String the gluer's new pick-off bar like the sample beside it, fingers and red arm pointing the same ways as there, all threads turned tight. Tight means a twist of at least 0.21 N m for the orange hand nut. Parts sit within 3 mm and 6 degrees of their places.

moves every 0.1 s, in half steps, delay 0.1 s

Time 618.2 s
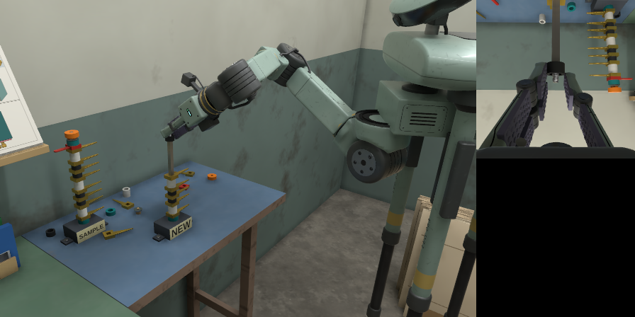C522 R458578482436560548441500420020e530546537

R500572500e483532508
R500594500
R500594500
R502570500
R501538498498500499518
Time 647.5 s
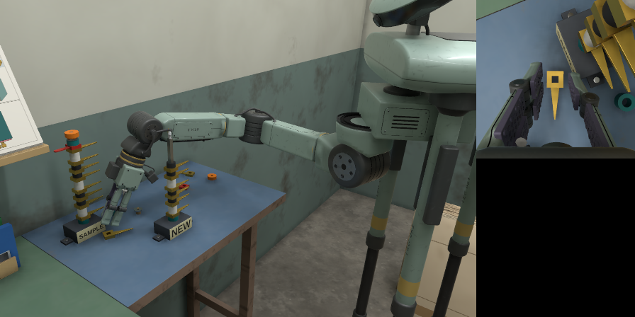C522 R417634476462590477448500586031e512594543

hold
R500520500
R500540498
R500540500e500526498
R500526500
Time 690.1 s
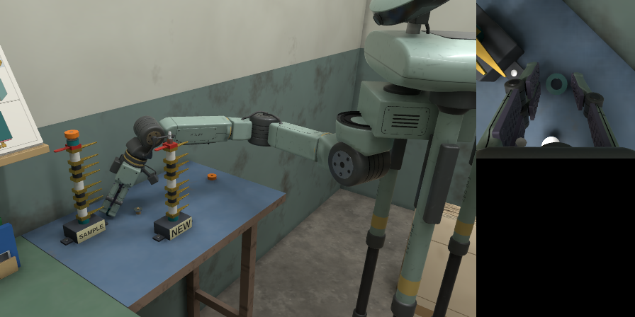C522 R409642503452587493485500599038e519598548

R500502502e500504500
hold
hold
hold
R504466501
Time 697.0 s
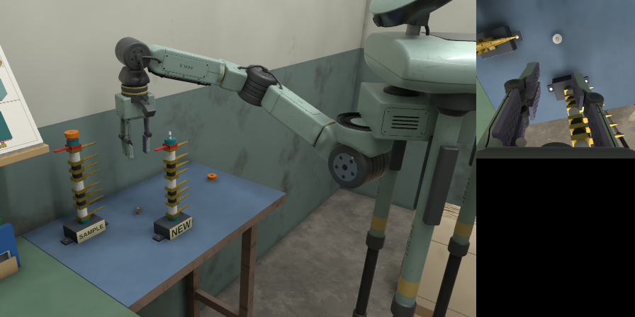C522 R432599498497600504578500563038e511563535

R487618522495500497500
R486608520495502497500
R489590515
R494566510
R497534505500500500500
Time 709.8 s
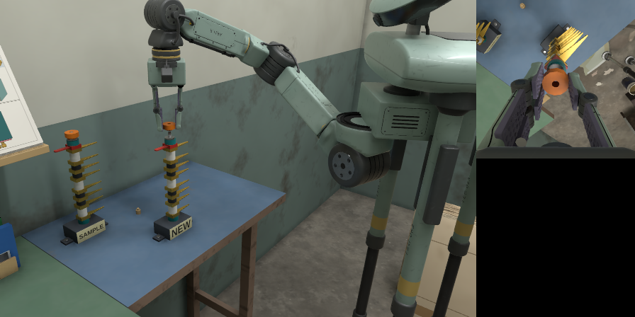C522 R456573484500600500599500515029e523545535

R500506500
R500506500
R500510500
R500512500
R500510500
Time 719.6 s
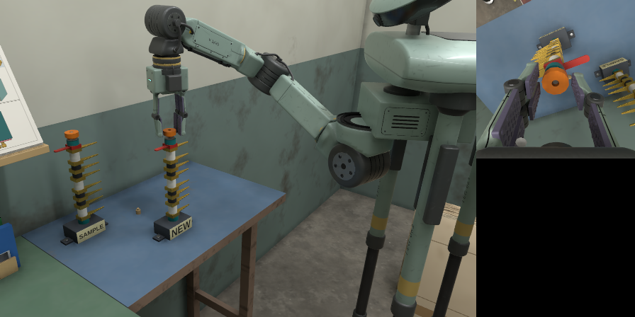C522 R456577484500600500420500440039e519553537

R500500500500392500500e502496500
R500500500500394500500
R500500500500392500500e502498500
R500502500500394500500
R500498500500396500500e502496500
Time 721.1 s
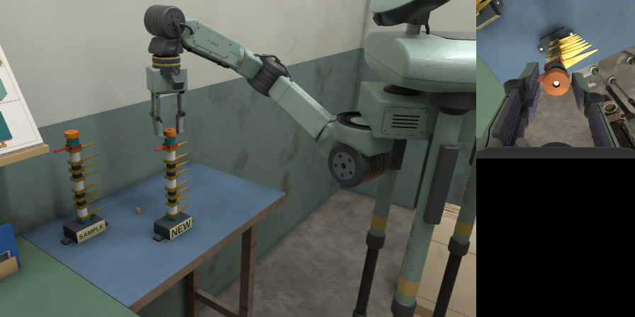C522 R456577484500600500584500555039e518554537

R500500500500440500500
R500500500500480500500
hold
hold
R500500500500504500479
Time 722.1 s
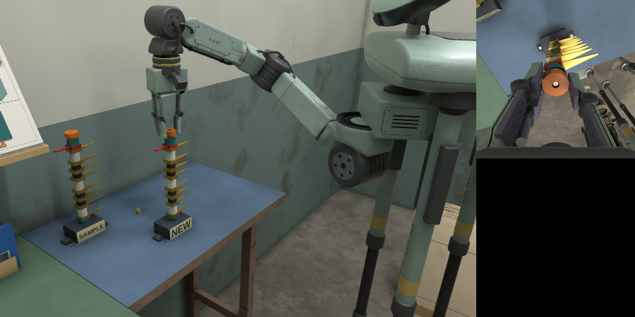C522 R456577484500600500589500545029e521551537

R500500498500606500500e514482497
R500500498500606500500e504496499
R500500498500608500500e500500500
R498500499500608500500e496504499
R498500499500606500500e498500499
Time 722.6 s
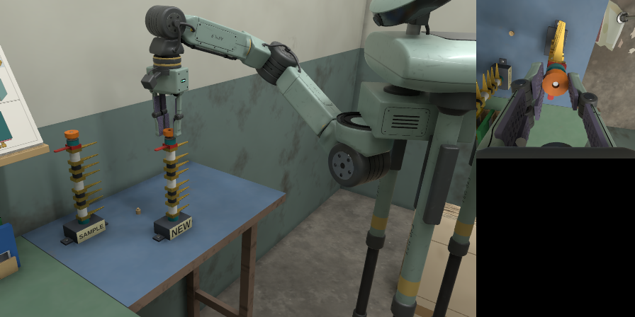C522 R457577484500600500586500448029e524545536

R498500499500610500500e496502499
R498500499500608500500e498500499
R496500499500600500500e496502499
R496500499500576500500
R496500501500550500500e501494496
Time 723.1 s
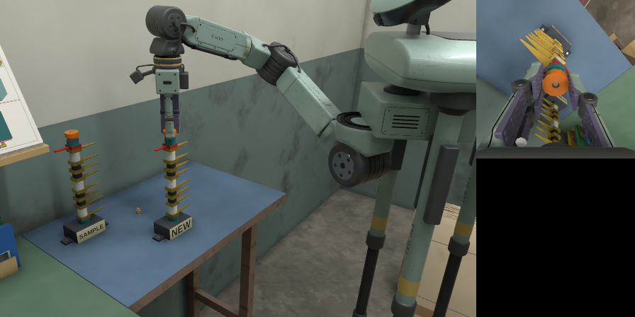C522 R457577484500600500505500400028e524546536

R496500501500538500500e496506499
R496500501500536500500e488514501
R496500501500536500500
R496500501500540500500
R496500501500564500500e496502499
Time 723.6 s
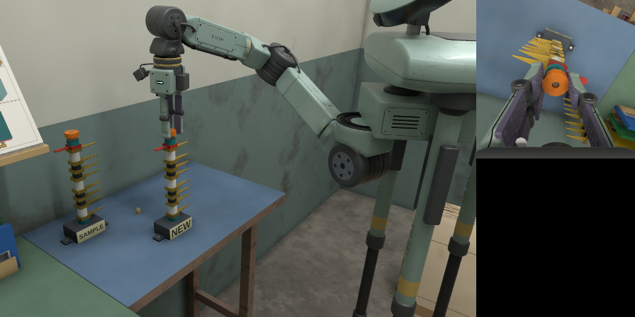C522 R457577484500600500467500406028e524546536

R496500501500592500500e496504499
R497500503500604500500e496502499
R497500503500606500500e496504501
R497500503500608500500e500498498
R497500503500608500500e501496498
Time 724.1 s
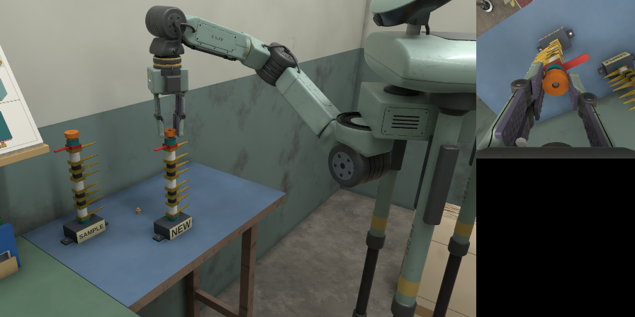C522 R457577483500600500406500466028e524546536

R499500502500608500500e501494498
R499500502500602500510
R499500504500556500500
R499498502500506500500
R500500500500452500500
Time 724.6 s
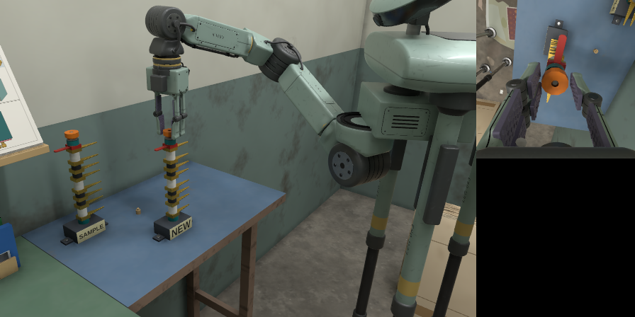C522 R456577484500600500408500540039e526543535

R500500500500412500500
R500500500500396500500
R500500500500394500500e471542507
R500500500500394500500
R500502500502394500500e485518499
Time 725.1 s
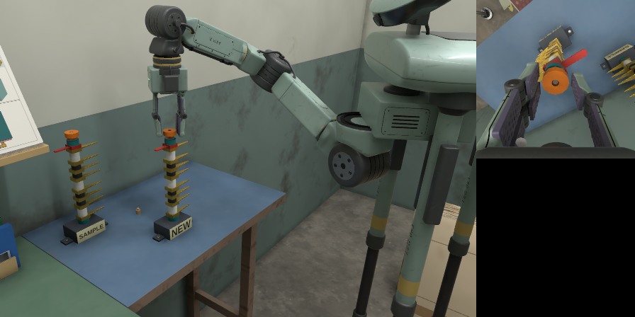C522 R456577484500600500409500458039e521551537

R500500500502392500500e493508497
R500500498500394500500e498502499
R500500500500392500500e498502500
R500500500500392500500e500500500
R500500500500392500500e498502500
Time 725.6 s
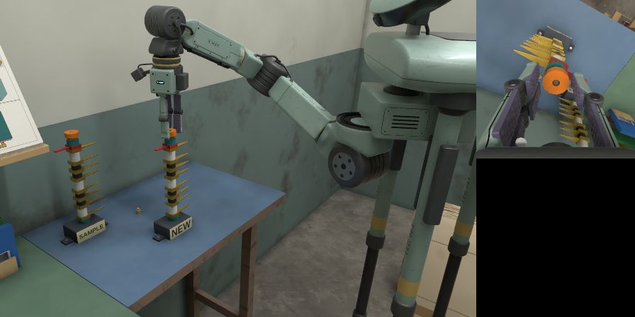C522 R456577484500600500489500401039e519554537

R500500500500392500500e500500500
R500500500500394500500e500500500
R500500500500394500500e504494499
R500500500500394500500e498502500
R500500500500394500500e500498500
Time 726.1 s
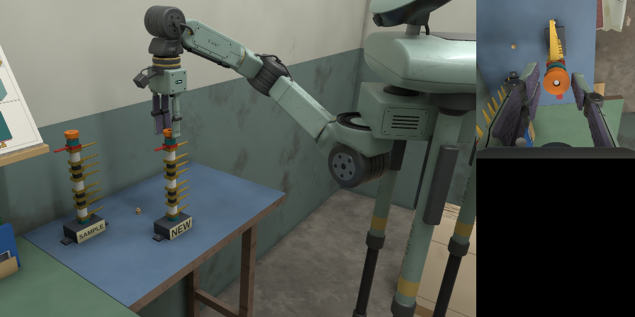C522 R456577484500600500579500439039e519554537

R500500500500392500500e498502500
R502500500500394500500e502498500
R500500500500392500500e498504500
R500500500500394500500e500500500
R500500500500392500500e500498500
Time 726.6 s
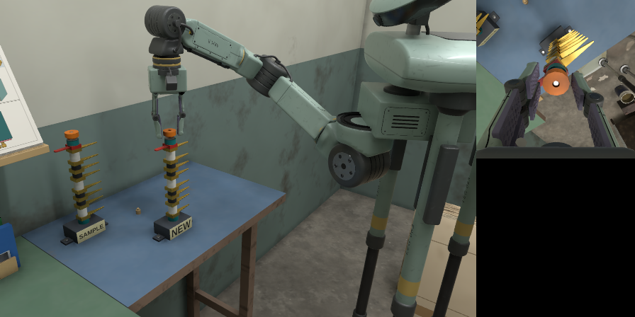C522 R456577484500600500594500535039e518554537

R500500500500398500500e506492499
R500500500500436500500
hold
hold
hold
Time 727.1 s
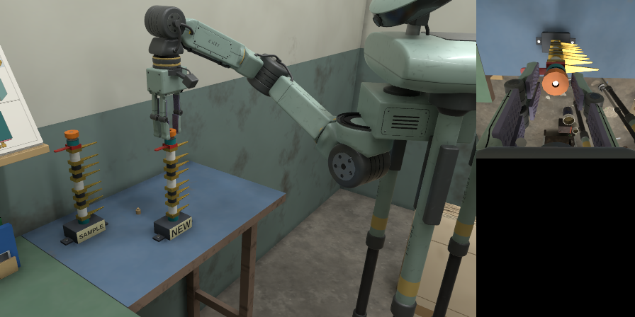C522 R456577484500600500558500582039e519554537

R500500500500504500480
R500500500500516500500
R500500500500552500500
R500500500500588500500
R500500498500604500500e525458492
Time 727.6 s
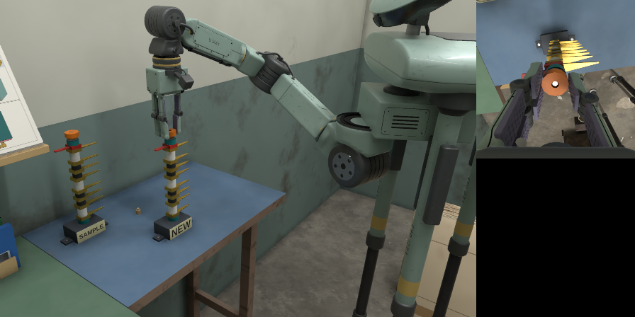C522 R456577484500600500578500562030e520552537

R500500498500606500500e523464493
R498500499500608500500e509484496
R498500499500608500500e500500500
R498500499500608502500e500498500
R498500499500606502500e498504500
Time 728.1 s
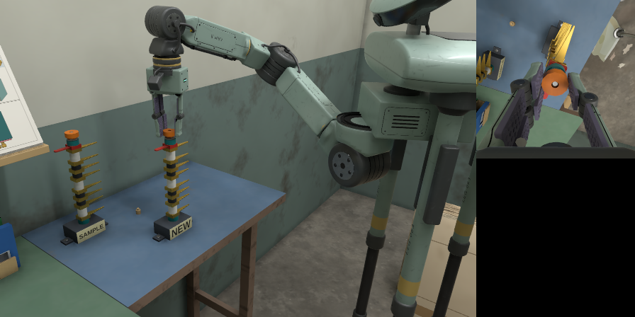C522 R457577484500600500594500467029e524546536

R496500499500610500500e500500500
R496500499500610500500e500500500
R496500501500608502500e499504502
R496500501500602502500e500502500
R496500501500576502500
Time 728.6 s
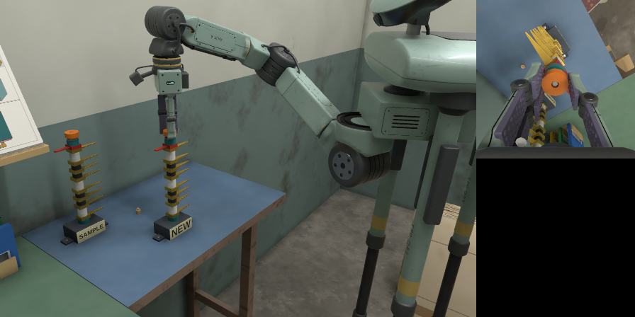C522 R457577484501600500520500402029e524546536

R496500501500550502500
R497500503500538502500e498500500
R497500503502536501500e491514504
R497500503502536501500
R497500503500540500500
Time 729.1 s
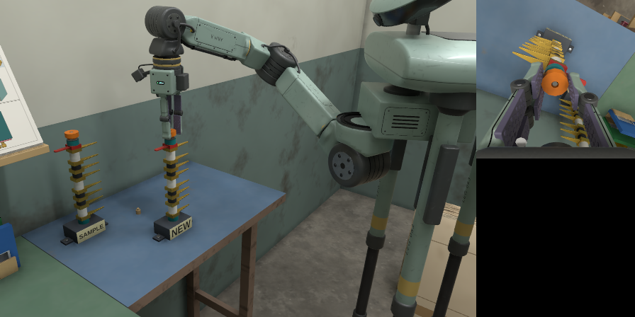C522 R457577483500600500475500403029e524546536

R497500503500566500500e500500500
R497500503502594501500e498502500
R499500502502604501500e500500500
R499500502502606500500e498502500
R499500502500608500500e502498500
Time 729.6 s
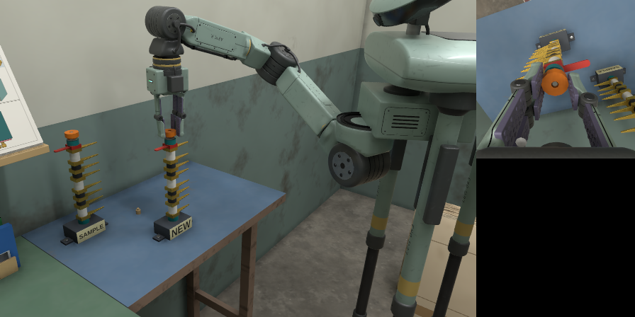C522 R456577483500600500415500448029e524545536

R499500502500610500500e498502500
R499500502500610500500e503494497
R500500502500600500510
R500500502500558500500
R500500502500508500500
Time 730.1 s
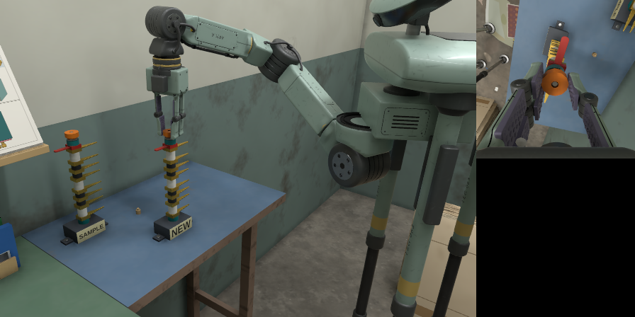C522 R456577484500600500408500539031e526543535

R500500500500452500500
R500500500502412500500
R500500500502396500500
R500500500500392500500e471544509
R500500500500392500500
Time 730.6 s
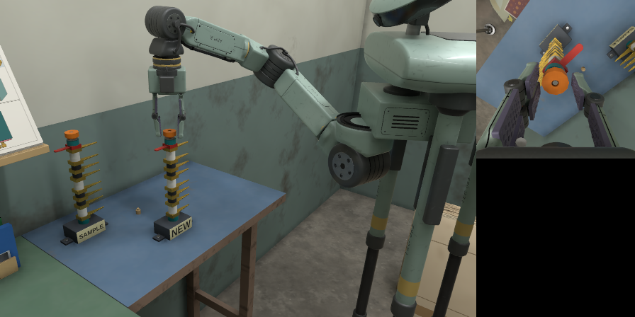C522 R456577484500600500403500477039e523548536

R500500500500392500500
R500500500500392500500e492510500
R500500500500392500500e498500499
R500500500502392500500e501496498
R500500498500392500500e498502499
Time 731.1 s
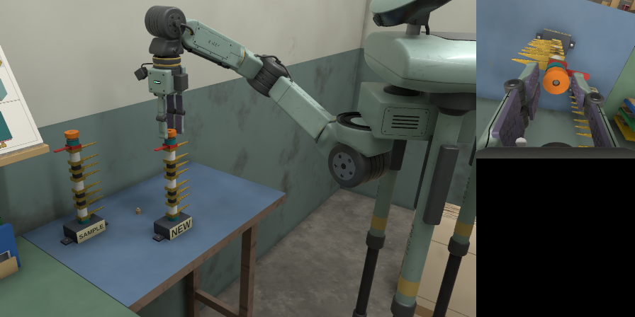C522 R456577484500600500469500405039e519554537

R500500500500394500500e500500500
R500500500500392500500e504494501
R500500500500390500500e502496500
R500500500500392500500e500500500
R500502500500392500500e498504500
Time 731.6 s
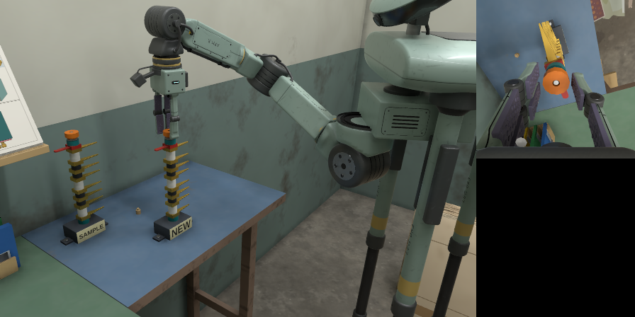C522 R456577484500600500565500424039e519554537

R500500500500390500500e500500500
R500500500500394500500e498502500
R500500500500394500500e500500500
R500500500500392500500e500502500
R500500500500394500500e500500500
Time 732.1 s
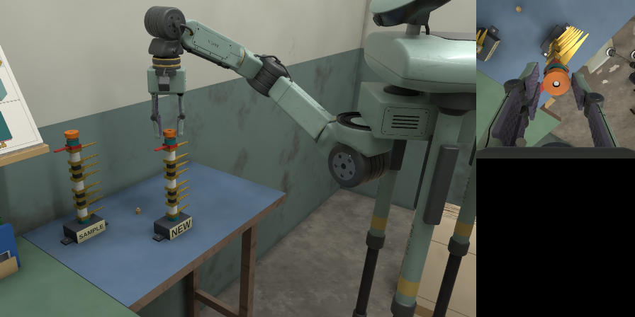C522 R456577484500600500599500516039e518554537

R500500500500394500500e500500500
R500500500500398500500e506490501
R500500500500438500500
R500500500500480500500
R500500500
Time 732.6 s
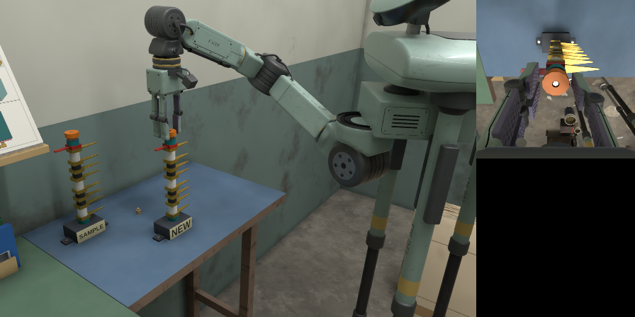C522 R456577484500600500559500581039e519553537

hold
R500500500500500500479
R500500500500504500500
R500500500500516500500e508488498
R500500500500552500500
R500500500500588500500
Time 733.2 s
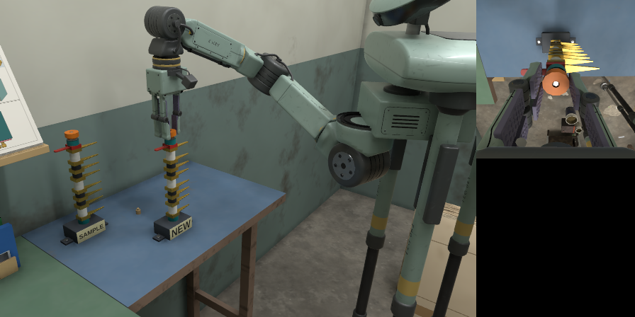C522 R456577484500600500563500578030e520552537

R500500500500604500500
R500500500500608500500e517474494
R500500500500608500500e509486496
R500500500500608500500e500500500
R498500500500608500500e498500500
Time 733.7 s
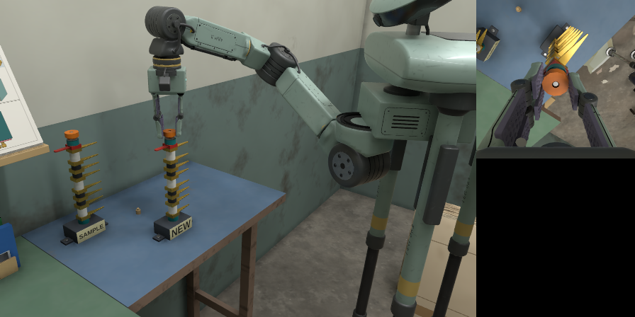C522 R456577484500600500600500496029e524546536

R498500499500608500500e498500499
R498500499500608500500e496504499
R498500499500610500500e500498498
R498500500500606500500e501496498
R498500500500606500500e501494498
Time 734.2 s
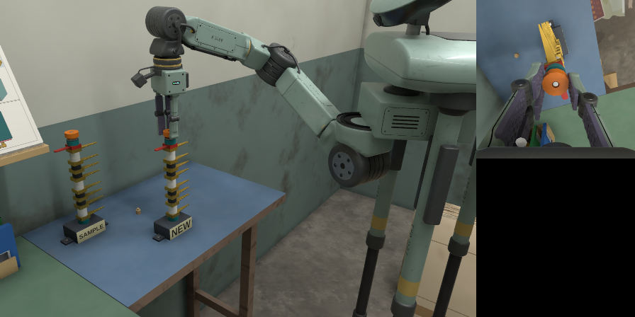C522 R457577484500600500548500412029e524546536

R498500500500608500500e498502500
R496500501500608500500e498500499
R496500501500608500500e498500499
R496500501500606500500e496504501
R496500501500610500500e500498498
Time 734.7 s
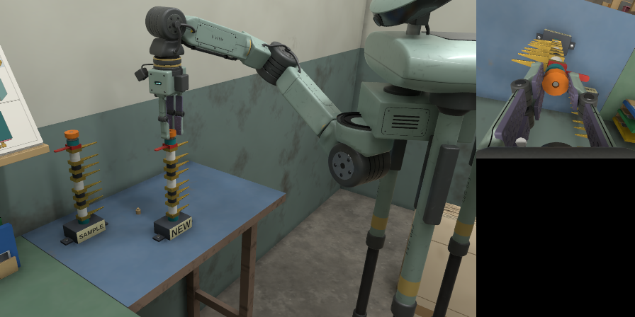C522 R457577484500600500452500413029e524545536

R498500500500608500500e500502500
R499500502500608500500e500502500
R499500502500608500500e500502500
R499500502500608500500
R499500502500600500510
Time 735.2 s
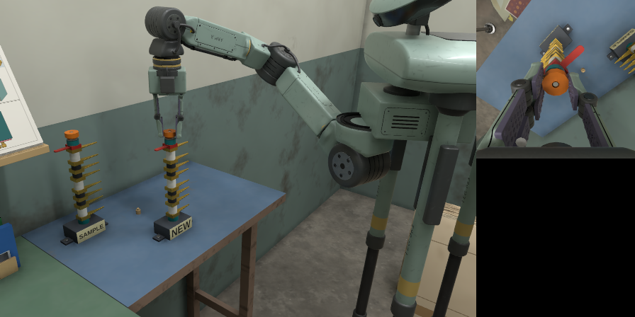C522 R456578483500600500400500496029e524546536

R499500502500556500500
R499498502500508500500e499502502
R500500500500452500500
R500500498500412500500
R500500500500394500500
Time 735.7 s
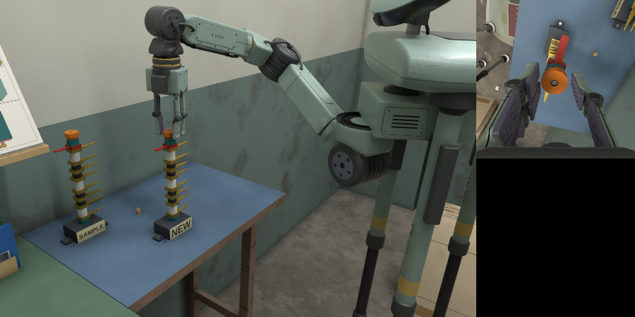C522 R456577484500600500404500526039e525544535

R500500500500392500500
R500502500500392500500
R500502500500392500500
R500500500500394500500e488518501
R500500500500392500500
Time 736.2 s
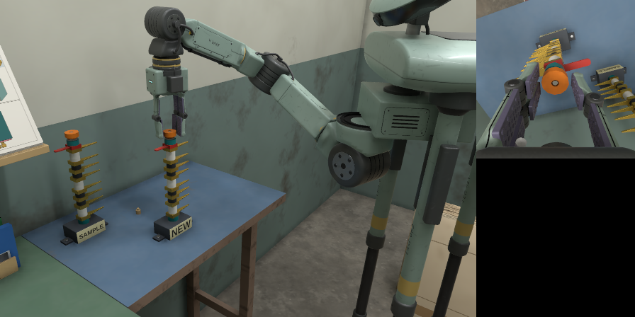C522 R456578484500600500427500432039e519553537

R500500500500392500500e500500500
R500500500500392500500e504492499
R502498500500392500500e506490499
R500500500500392500500e500502500
R500500500500392500500e500500500
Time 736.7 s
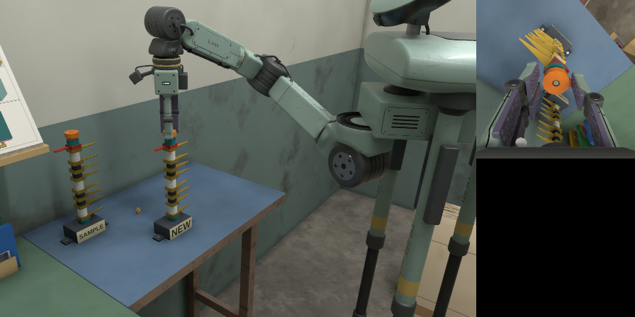C522 R456577484500600500520500402039e519554537

R500500500500392500500e498504500
R500500500500392500500e500500500
R500502500500392500500e498502500
R500500500500394500500e502498501
R500500500500394500500e498502500
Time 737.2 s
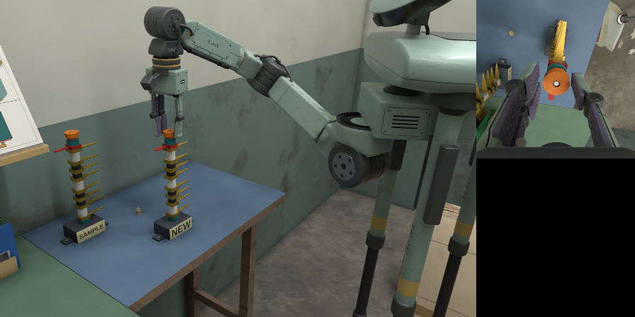C522 R456578484500600500594500466039e518554537

R500500500500390500500e500500500
R500500500500392500500e504494499
R500500500500392500500e502498500
R500500500500400500500e498504500
R500500500500438500500
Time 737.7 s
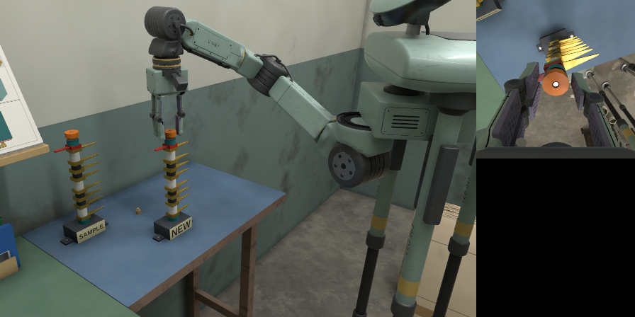C522 R456577484500600500578500562039e519554537

R500500500500478500500
hold
hold
R500500500500506500480
R500500500500516500500e508488500
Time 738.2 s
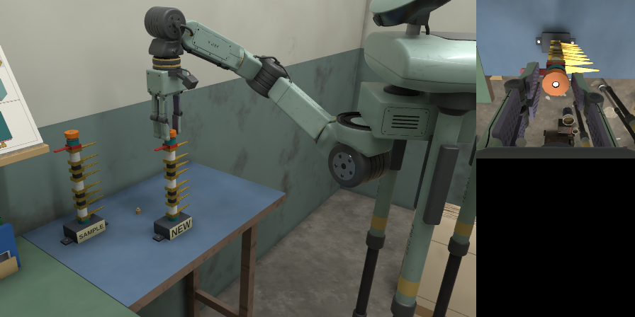C522 R456578484500600500558500582039e518555537

R500500500500550500500
R500498500500584500500
R500498498500598500500
R500498498500600500500
R498498499500600500500e515478494
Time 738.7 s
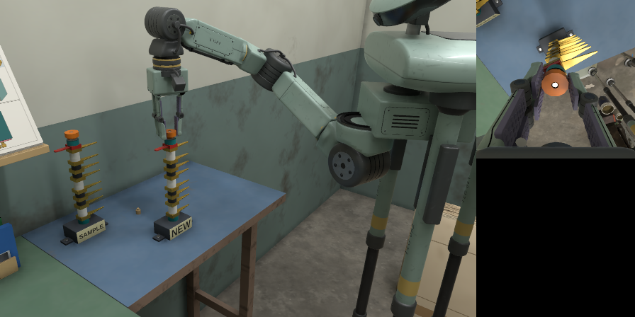C522 R456578484500600500592500539029e522549537

R498498499500602502500e507488496
R498498499500600502500e498502500
R498498499500600502500
R496498499500600502500e502498500
R496498499500602502500e498504500
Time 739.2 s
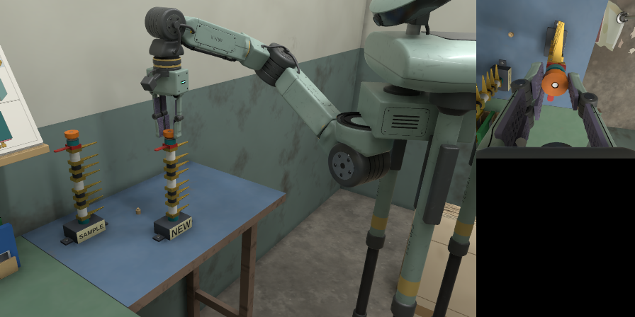C522 R457578484501600500585500447029e524545536

R496498499500602502500e498504500
R496498501500602502500e502496500
R496498501500602502500e502498500
R496498501500596502500e498502500
R496498501500580502500e496506501
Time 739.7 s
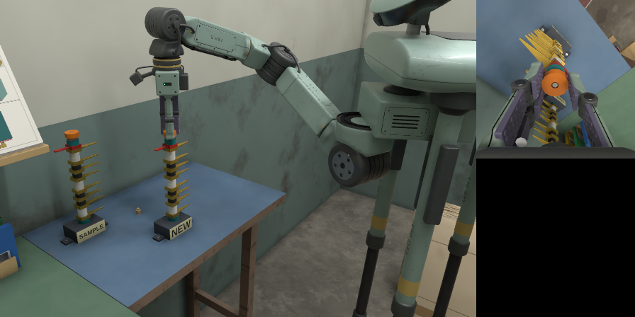C522 R457578483501600500504500400029e524546536

R497498503500562502500
R497498503500556502500e503494497
R497498503502554501500e494506501
R497498503502552501500
R497498503500552500500
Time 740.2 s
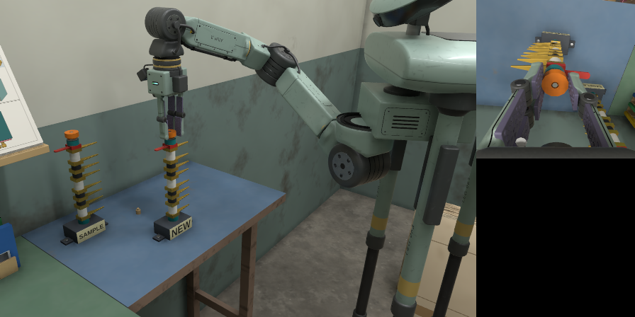C522 R457578483500600500445500417029e524547536

R497498503500552500500e505492497
R499498502502552501500e494508501
R499498502502552501500
R499498504502552500500e503492497
R499498504500554500500e498504500
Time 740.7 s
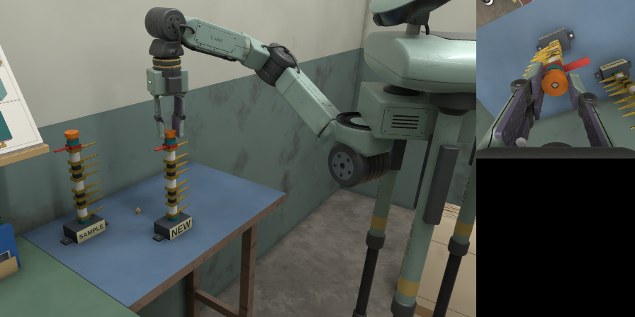C522 R456578483500600500412500453029e524546536

R499498504500552500500e496506501
R499498502502552500500
R499498502502552500500e500498498
R499498504500552500500e492510502
R501498504500550500500
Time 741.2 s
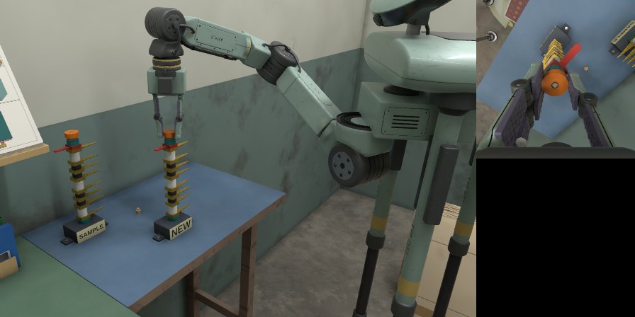C522 R456578483500600500400500501029e524546536

R500500500500482500500e502496500
hold
hold
hold
hold
